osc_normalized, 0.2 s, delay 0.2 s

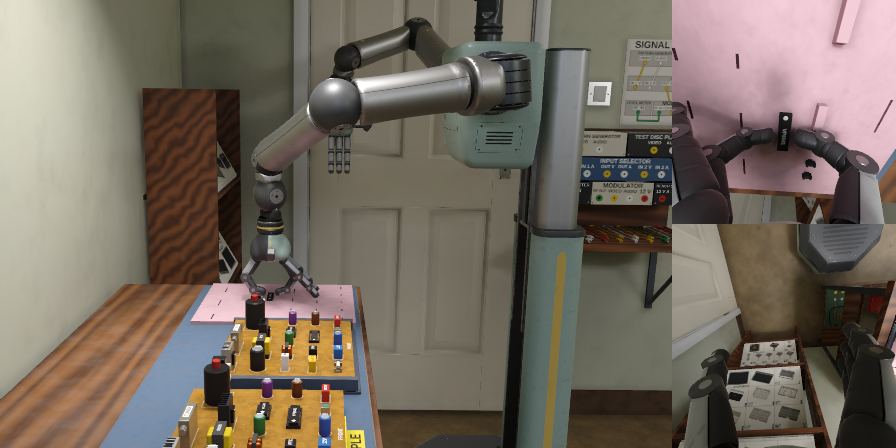R 390 -396 1023, 0 0 -100, 0 100 0, 126, tips 0 -75 145, 23 74 147, 0 74 147, -23 74 147. L 548 122 779, 0 0 -100, 100 3 0, 19, tips 0 19 129, 23 -102 129, 0 -17 130, -23 -103 129. Base. Camera 410 1599 1237, -1 -98 -19, -100 0 1

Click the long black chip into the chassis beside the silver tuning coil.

[0.000, 0.000, 0.000, 0.000, 0.000, 0.000, -1.00, 0.000, 0.000, 0.000, 0.000, 0.000, 0.000, 0.000, 0.000, 0.000, 0.000, 0.000, 0.000, 0.000, -0.001, -0.005, 0.000, 0.000, 0.000, 0.70, 0.000, 0.000, 0.000, 0.000, 0.000, 0.000, 0.000, 0.000, 0.000, 0.000, 0.000, 0.000, 0.000, 0.000, 0.000]
